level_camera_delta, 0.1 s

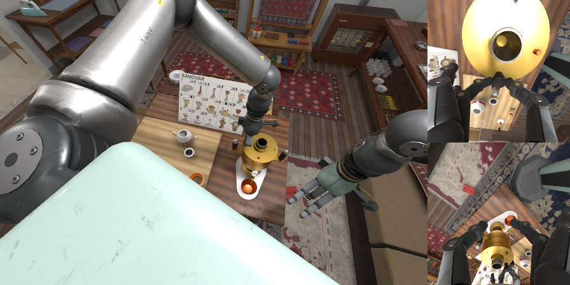R 324 533 157, -1 100 0, -82 -1 -57, 40, tips 0 -30 145, 23 103 129, 0 28 147, -23 102 129. L 143 609 396, 0 100 0, -16 0 -99, 19, tips 0 19 145, 23 -78 145, 0 -17 146, -23 -79 145. Base. Head 35 58. Camera 874, 0 85 53, 100 0 0

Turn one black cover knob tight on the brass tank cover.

R500500500500500500501t500499500i500499500m500501500r500500500 L499500500500502500485t500488496i500500500m500517494r500500500 B500500500
